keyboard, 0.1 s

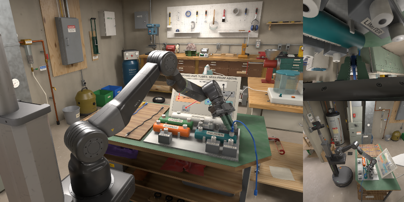R 373 465 903, 28 69 -67, 92 2 40, 13. Base. Camera 1445, -1 33 94, 100 2 0

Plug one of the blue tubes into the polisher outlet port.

> f2 x13
